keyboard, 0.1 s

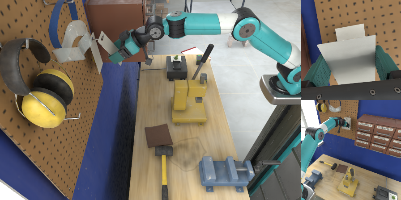R -155 460 705, -85 53 1, -2 0 -100, 80. Camera 1090, -3 72 69, 100 4 0

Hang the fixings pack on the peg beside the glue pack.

> a6 f2 j4 x3
